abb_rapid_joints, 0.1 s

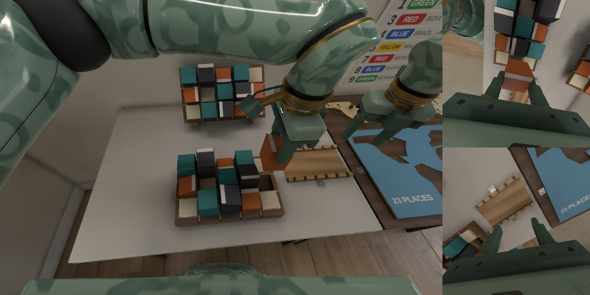R joints 126 70 -119 115 -115 98 -152, 441 -357 180, 0 0 -100, -27 -96 0, 62. L joints 114 -9 -93 88 -109 104 -23, 380 -123 226, 0 1 -100, 100 6 0, 48. Torso joints 267. Base. Camera 167 -2 530, 57 0 -82, -1 -100 0
T_ROB_R: MoveAbsJ [125.8,70.2,-119.1,115.0,-114.9,98.2,-151.9], vmax, fine, tool0;
T_ROB_R: g_MoveTo 62.0;
T_ROB_L: MoveAbsJ [113.6,-8.8,-93.3,88.1,-109.3,103.6,-22.8], vmax, fine, tool0;
T_ROB_L: g_MoveTo 47.9;
Set_torso [266.7];
Set_base [0.0,0.0,0.0];

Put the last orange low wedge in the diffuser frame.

T_ROB_R: MoveAbsJ [125.9,70.3,-119.1,115.1,-114.9,98.2,-152.0], vmax, fine, tool0;
T_ROB_L: MoveAbsJ [107.2,-10.3,-97.6,87.7,-113.0,98.1,-17.9], vmax, fine, tool0;
T_ROB_L: g_MoveTo 38.0;
Set_base [0.0,0.1,0.0];
